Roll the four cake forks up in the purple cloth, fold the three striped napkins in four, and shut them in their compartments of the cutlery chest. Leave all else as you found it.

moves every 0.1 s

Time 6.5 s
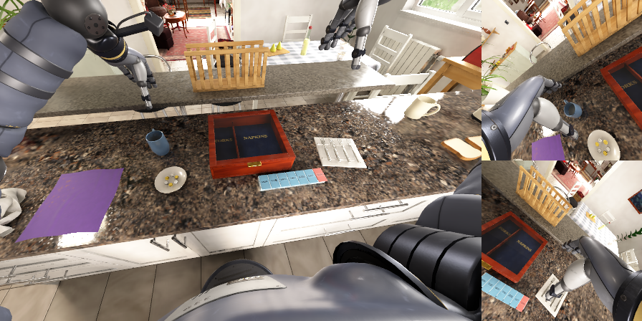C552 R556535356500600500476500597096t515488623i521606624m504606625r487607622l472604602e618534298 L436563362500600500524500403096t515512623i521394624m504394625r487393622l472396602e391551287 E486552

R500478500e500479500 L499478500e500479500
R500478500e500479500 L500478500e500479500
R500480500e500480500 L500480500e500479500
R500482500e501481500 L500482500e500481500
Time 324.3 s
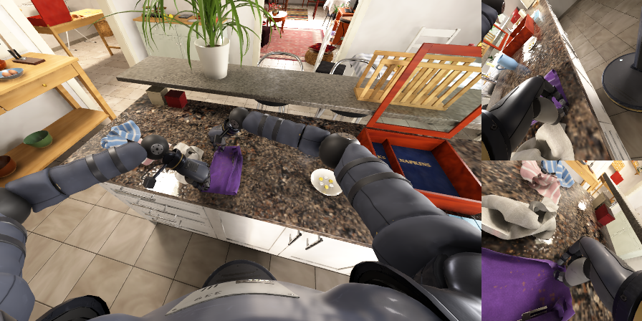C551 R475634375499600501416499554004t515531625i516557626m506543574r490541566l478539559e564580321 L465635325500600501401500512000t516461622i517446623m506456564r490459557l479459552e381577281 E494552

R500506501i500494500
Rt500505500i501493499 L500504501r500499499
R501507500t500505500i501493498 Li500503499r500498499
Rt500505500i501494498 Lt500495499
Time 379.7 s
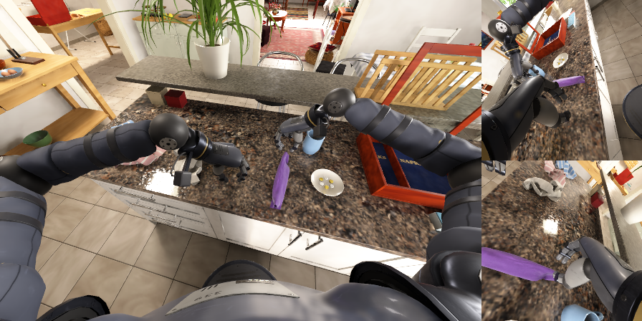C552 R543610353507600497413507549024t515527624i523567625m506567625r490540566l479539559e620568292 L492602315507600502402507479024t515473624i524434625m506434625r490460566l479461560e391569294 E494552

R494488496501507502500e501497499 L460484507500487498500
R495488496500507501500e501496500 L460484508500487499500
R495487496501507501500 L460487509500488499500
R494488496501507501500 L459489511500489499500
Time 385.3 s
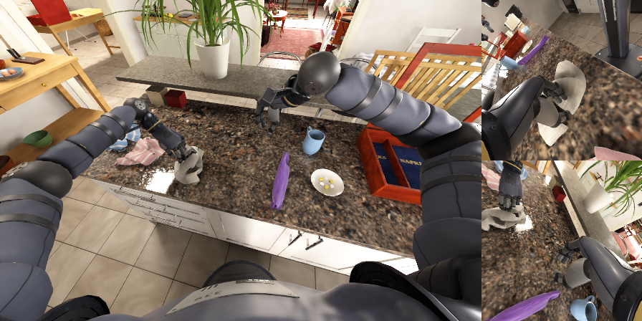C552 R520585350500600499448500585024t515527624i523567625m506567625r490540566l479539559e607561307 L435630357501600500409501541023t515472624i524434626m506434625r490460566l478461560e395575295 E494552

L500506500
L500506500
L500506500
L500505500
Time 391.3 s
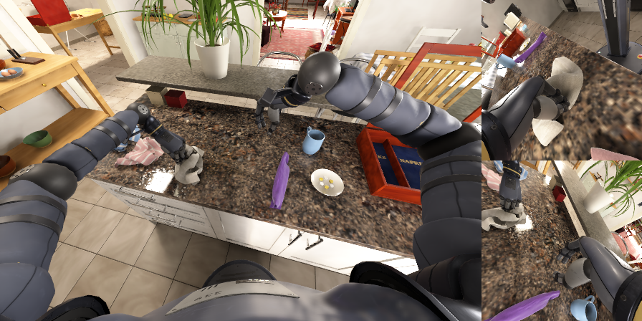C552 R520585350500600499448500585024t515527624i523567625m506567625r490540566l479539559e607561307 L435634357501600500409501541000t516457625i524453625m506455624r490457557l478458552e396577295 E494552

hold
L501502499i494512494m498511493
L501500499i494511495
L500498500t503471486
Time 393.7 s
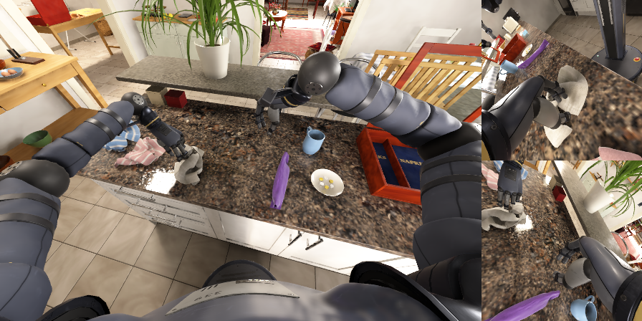C552 R520585350500600499448500585024t515527624i523567625m506567625r490540566l479539559e607561307 L436625355501600500410501544029t514475624i525431626m506431626r490459565l478461559e394574295 E494552

L502503497500503500500i498499500m501500500
L502503496i499500500r500501501
L502502496500502500500
L501502497500502500500
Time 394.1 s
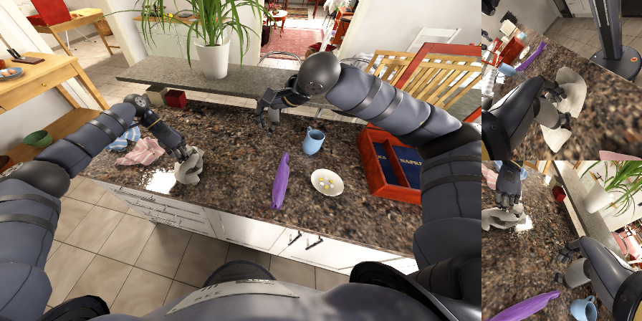C552 R520585350500600499448500585024t515527624i523567625m506567625r490540566l479539559e607561307 L437626354501600500412501547030t515476624i524431626m507431625r490460566l478461559e394575295 E494552

L501503497500503500500
L502503497
L502502498500502500500
L500501498
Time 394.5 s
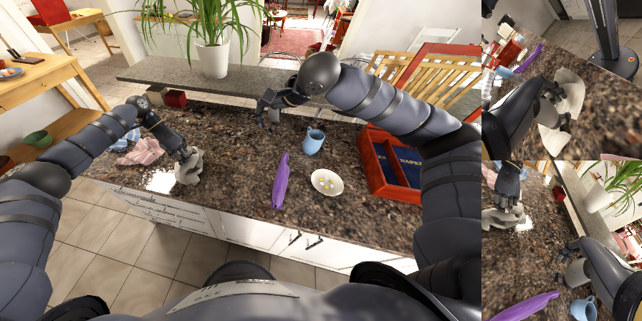C552 R520585350500600499448500585024t515527624i523567625m506567625r490540566l479539559e607561307 L437627353501600500413501550030t515476624i524431625m507431625r490460566l478461559e394575295 E494552

hold
hold
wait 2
L501501500
L501503500
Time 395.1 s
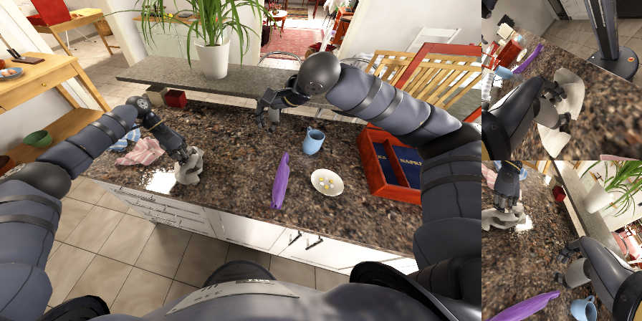C552 R520585350500600499448500585024t515527624i523567625m506567625r490540566l479539559e607561307 L437628353501600500413501550030t515476624i524431625m507431625r490460566l478461559e394576295 E494552

L500506500
L500507500
L500507500
L500507500
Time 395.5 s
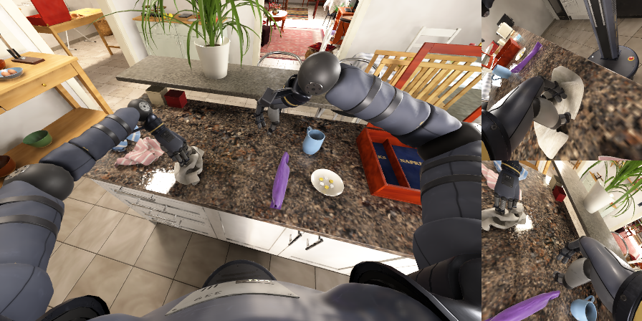C552 R520585350500600499448500585024t515527624i523567625m506567625r490540566l479539559e607561307 L437631353500600500413501550030t515476624i524431625m507431625r490460566l478461559e395577295 E494552

L500508500
L501508500
L501506500
L500504500e500498501
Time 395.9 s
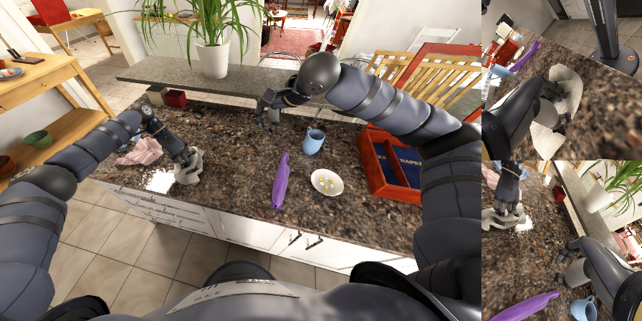C552 R520585350500600499448500585024t515527624i523567625m506567625r490540566l479539559e607561307 L438634353501600500413501550030t515476624i524431625m507431625r490460566l478461559e396578295 E494552

hold
hold
hold
L500501500
L500502500
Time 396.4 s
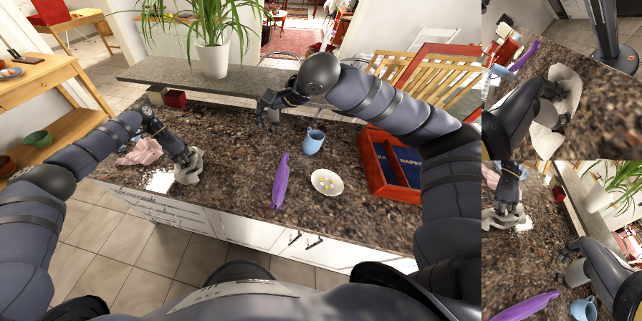C552 R520585350500600499448500585024t515527624i523567625m506567625r490540566l479539559e607561307 L437634353501600500413501550030t515476624i524431625m507431625r490460566l478461559e395577295 E494552

L500502500
L500503499
hold
L500503500499500500500t501499500
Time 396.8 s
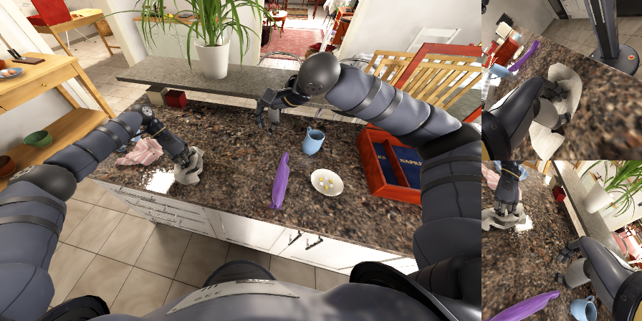C552 R520585350500600499448500585024t515527624i523567625m506567625r490540566l479539559e607561307 L437634353501600500413501550030t514477624i524431625m507431625r490460566l478461559e395578295 E494552

L500504500m500499500
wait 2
Lt501498500
hold
Li500499500
hold
Lt500494500i500505500m500505500
Li500505500
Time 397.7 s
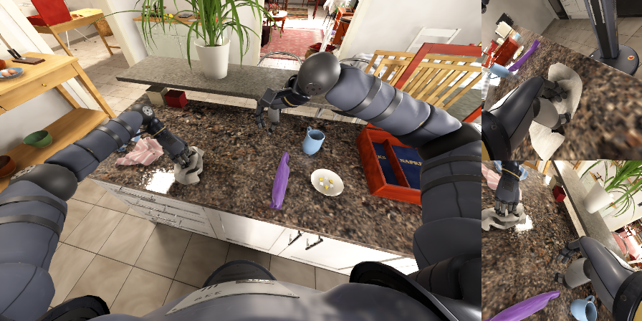C552 R520585350500600499448500585024t515527624i523567625m506567625r490540566l479539559e607561307 L437634353500600500413500550028t515476625i524433625m507433625r490460566l478461559e396578295 E494552

Li500505500m500505500
Lt500493500i500505500m500505500
Li500505500m500505500
Lt501494500i500505500m500505500
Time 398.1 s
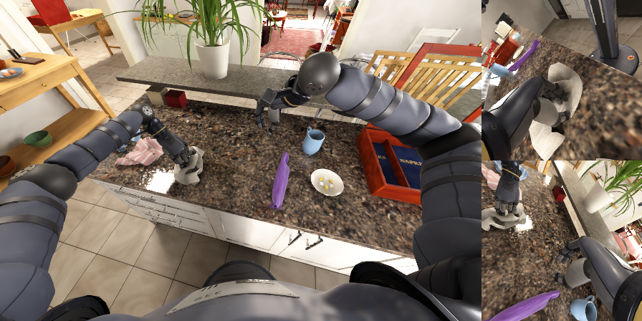C552 R520585350500600499448500585024t515527624i523567625m506567625r490540566l479539559e607561307 L437634353500600500413500550018t514472625i524439625m507439625r490460566l478461559e396578295 E494552

Lt501492499i500505500m500505500
Lt501492499i500505500m500505500
Lt500492499i500505500m500505500
Lt500493500i500506500m500506500
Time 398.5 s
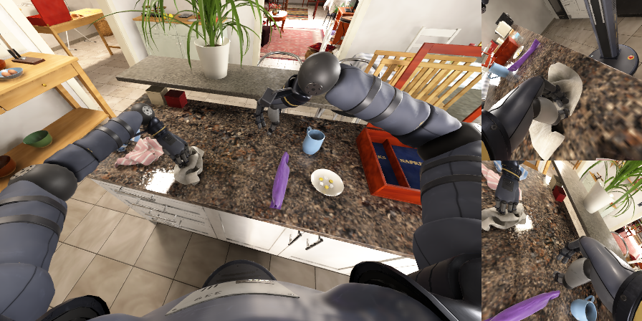C552 R520585350500600499448500585024t515527624i523567625m506567625r490540566l479539559e607561307 L437634353500600500413500550007t515467625i524445626m507445626r490460566l478461559e396578295 E494552

Lt500493500i500506500m500506500
L501504499t500493499i500506499m500506499
Lt501491499i500506499m500506500
Lt501490499
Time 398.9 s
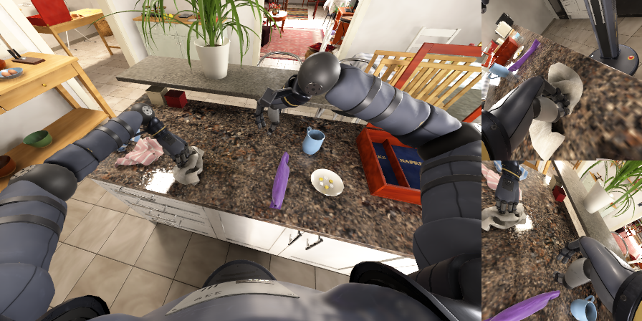C552 R520585350500600499448500585024t515527624i523567625m506567625r490540566l479539559e607561307 L437634353500600500413500550000t515465626i525450626m507450626r490460566l478461559e396578295 E494552

Lt501493498i499502499m499502498
Lt501487496i498505498m499505497r500500498l501500499
Lt501482494i497507498m499507496r500500497l501500497
hold
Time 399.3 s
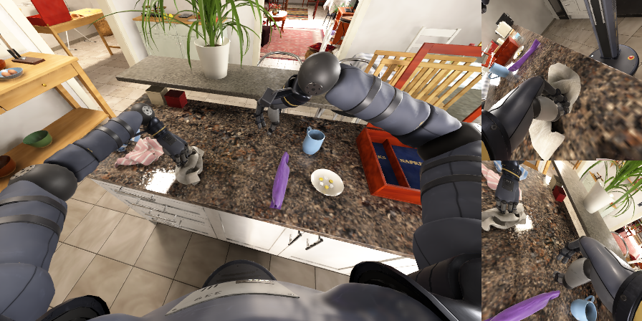C552 R520585350500600499448500585024t515527624i523567625m506567625r490540566l479539559e607561307 L437634353500600500413500550000t515462625i523453625m507450626r490460564l479461557e396578295 E494552

Lr500500497
Lr500500497l501500498
Ll501499498
L500505499r500500497l500499498
Lr500500497l500500498
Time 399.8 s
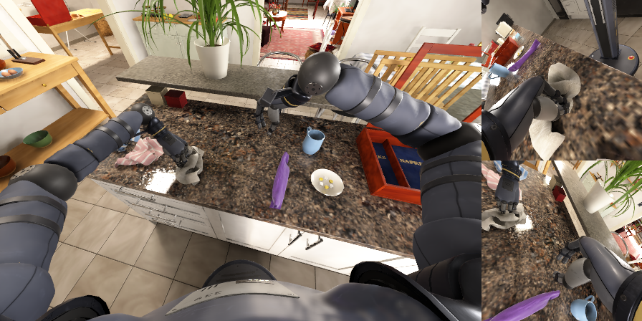C552 R520585350500600499448500585024t515527624i523567625m506567625r490540566l479539559e607561307 L437634353500600500413501550000t515462625i523455624m507451626r490460561l479460554e396578295 E494552

Ll500500498
Lr500499498l500499498
Ll500499498
Lr499499498
Lr499499499l500499499
hold
Lr500498499
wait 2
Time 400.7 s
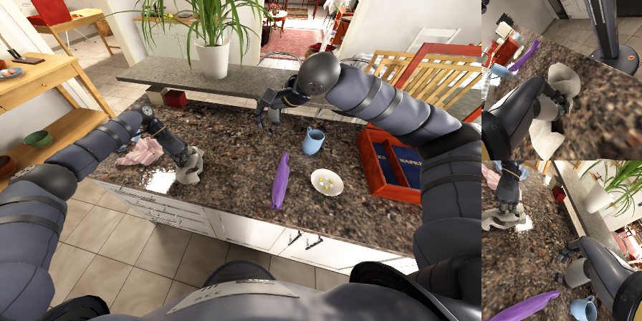C552 R520585350500600499448500585024t515527624i523567625m506567625r490540566l479539559e607561307 L437634353500600500413501550000t515462625i523455624m507451626r490457556l478458551e396578295 E494552

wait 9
Lt501482494i499504498m498508496
Lt502474489i497508496m498512493r500500501
Lt503468485i496511495m497515491
Lt504467485m499515491r500499500
hold
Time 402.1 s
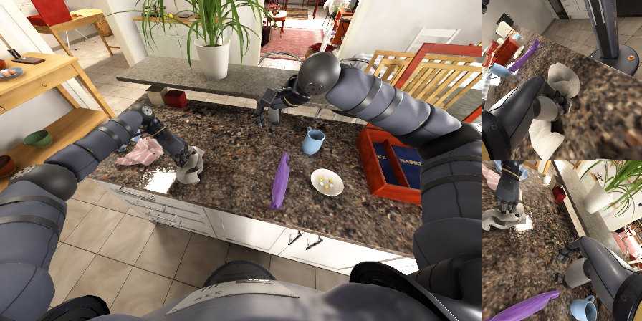C552 R520585350500600499448500585024t515527624i523567625m506567625r490540566l479539559e607561307 L437634353500600500413501550000t515461625i523456623m506451626r490457557l478458551e396578295 E494552

L500503499
L500502499
L500500499
L500498499
L500495500
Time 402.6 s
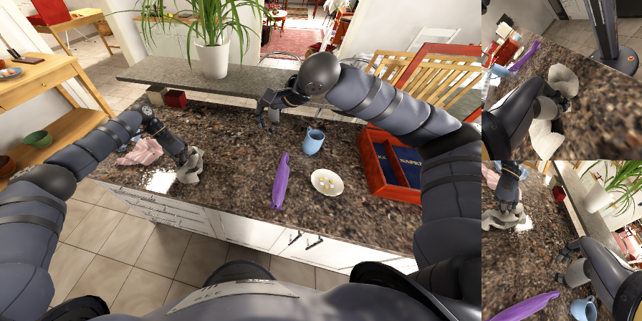C552 R520585350500600499448501585024t515527624i523567625m506567625r490540566l479539559e607561307 L437634353501600499413501550000t514456624i524455624m506455624r490457556l478458551e396578295 E494552

L500492500
L500491500
L500489500r500500499
L500487500
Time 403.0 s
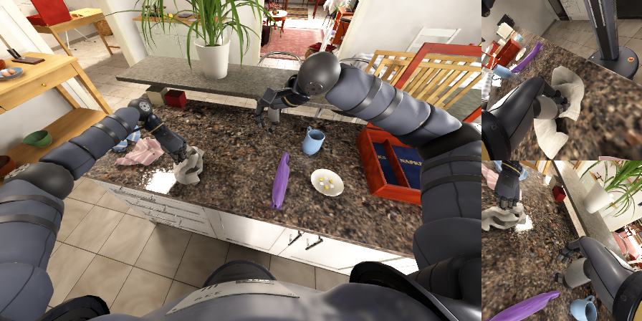C552 R520585350500600499448500585024t515527624i523567625m506567625r490540566l479539559e607561307 L437629353501600499413501550000t515455624i524454624m506455624r490457556l478458551e395576295 E494552

L500485500
L500485500t500502500i499495501m501495501r500501502l500501502
L500490500r500502505l501502504
Lr500502507l501502506
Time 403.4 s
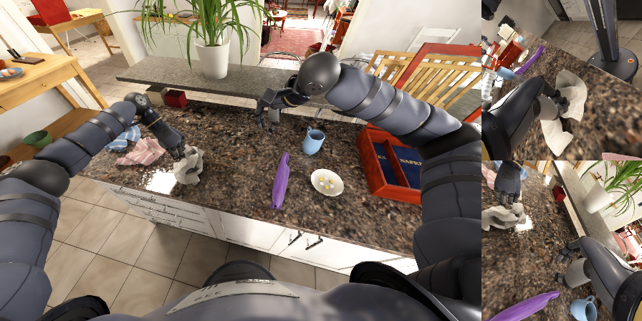C552 R520585350500600499448500585024t515527624i523567625m506567625r490540566l479539559e607561307 L437624353501600499413501550000t515458624i523452625m506452625r490458559l479460554e394574295 E494552

Lt501488496i499503498m500503498r500501503l501501503
L500500500t501486496r500500497l500499498
Lt500494498i500499500m499500500r500500497l500500498
Lt500499500i501497501m499498501r500499497l500499498
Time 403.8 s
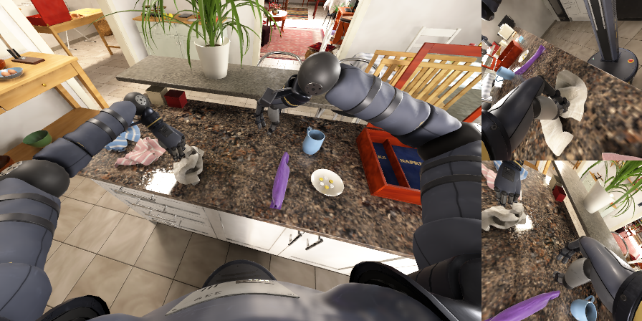C552 R520585350500600499448500585024t515527624i523567625m506567625r490540566l479539559e607561307 L437624353501600499413501550000t514458624i523452625m506451625r490459559l479460554e394574295 E494552

Lt500500499i501496501m499498501r500500502l500500502
Lt500498499i501497501r500500503l500500503
Li501498500r500501504l500501503
Lt500497499m500500499
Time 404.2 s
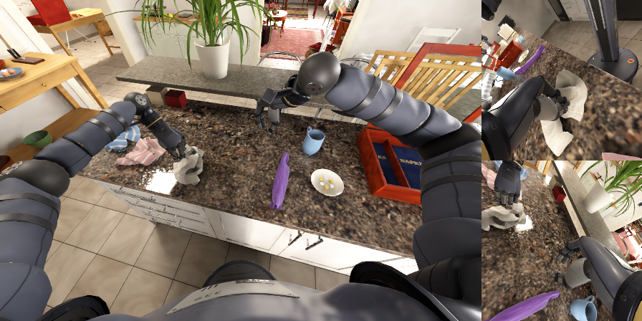C552 R520585350500600499448500585024t515527624i523567625m506567625r490540566l479539559e607561307 L437624353501600499413501550000t514458624i524451625m505450625r490459562l478460556e394574295 E494552

hold
Lm501500500
Lm500500501
Lr500500499
Lt500498499
Lr499500500
hold
Lt500497499r500500501
hold
Lr500500499l501500499
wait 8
Lm500500499
Li501497501
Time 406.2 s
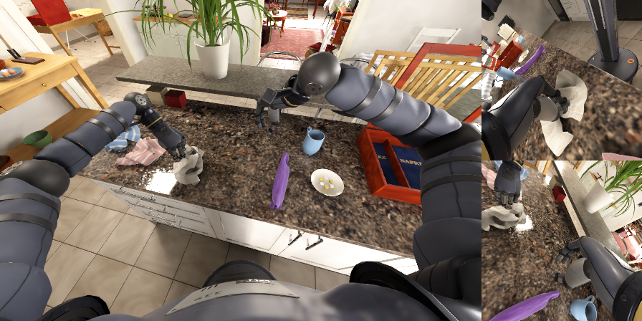C552 R520585350500600499448500585024t515527624i523567625m506567625r490540566l479539559e607561307 L437624353501600499413501550000t514459624i524452625m505450625r490459562l479460556e394574295 E494552

L500500499500502500500t499503500i503489503m500495501r500500501l500500501
L500500498500504499500t499514500i504482502m501485501r500500502l500500502
L500501498500506499500t499523500i503477501m501480501r500499503l500500503
L500502498500507500500t500520500i501482499m501481500r500500502l500500502
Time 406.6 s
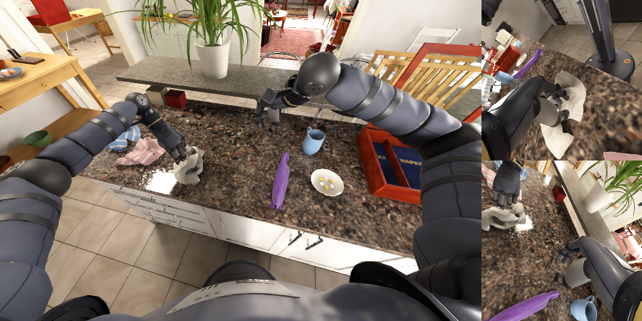C552 R520585350500600499448500585024t515527624i523567625m506567625r490540566l479539559e607561307 L437625352501600499417502556025t513474624i527433627m506434626r490459564l478461558e395574296 E494552

L500502497500508500500i498488499r500500502l500500502
L500501497499508499500t501504500i497495499
L499501497499508499500i498499499m500499500
L499501497500508500500
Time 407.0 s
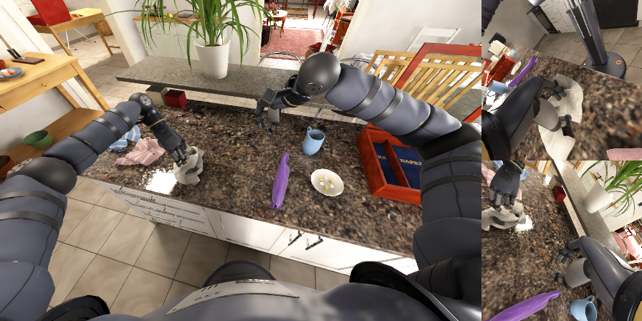C552 R520585350500600499448500585024t515527624i523567625m506567625r490540566l479539559e607561307 L437625351502600498424503565040t514481624i525426626m506426626r490459565l478461560e397574297 E494552

L500501497500508500500
L500502497500508500500t501499500i499500500
L500502497500508500500i499501500
L499501497499508499500
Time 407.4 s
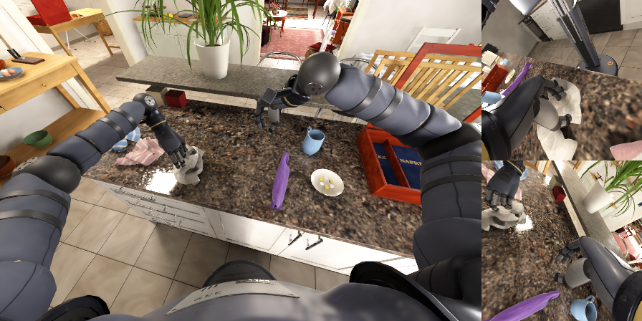C552 R520585350500600499448500585024t515527624i523567625m506567625r490540566l479539559e607561307 L437626350502600498433503574039t515480624i524426625m506426626r490459565l478461560e398574298 E494552

L499501497499508499500
L500502497500508500500
L500501498500507500500
L500500499500505500500e502496502
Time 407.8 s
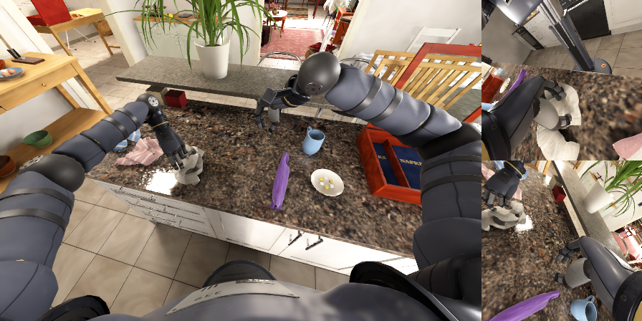C552 R520585350500600499448500585024t515527624i523567625m506567625r490540566l479539559e607561307 L437627349503600497441504581038t515480624i524427625m506426626r490459565l478461560e400575299 E494552

L500500499
hold
hold
hold
L500502500
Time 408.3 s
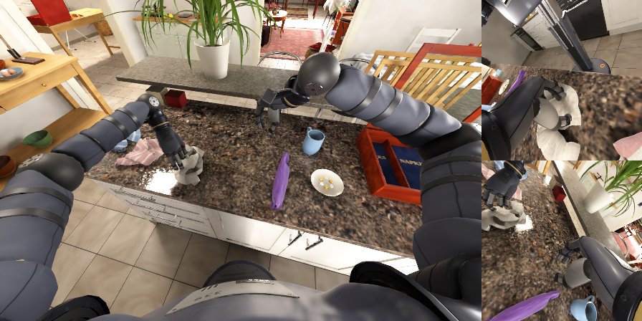C552 R520585350500600499448500585024t515527624i523567625m506567625r490540566l479539559e607561307 L437627348503600497442504581038t515480624i524427625m506426626r490459565l478461560e400574300 E494552

L500503500
L500505500
L500506500
L500507500
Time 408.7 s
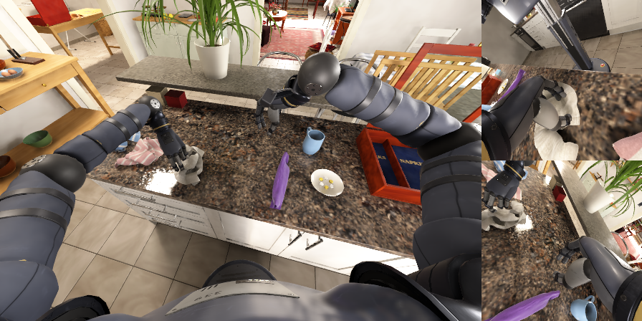C552 R520585350500600499448500585024t515527624i523567625m506567625r490540566l479539559e607561307 L437629348503600497442504581038t515480624i524427625m506426626r490459565l478461560e401575300 E494552

L499506500
L500506500
L500507500
L500507499
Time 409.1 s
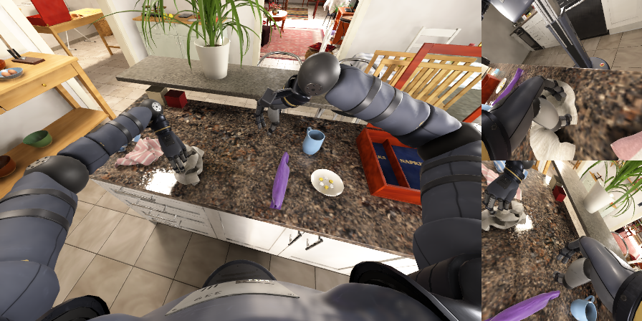C552 R520585350500600499448500585024t515527624i523567625m506567625r490540566l479539559e607561307 L437632349503600497442504581038t515480624i524427625m506426626r490459565l478461560e401576300 E494552

L500506499
L500505500
L500504500
hold
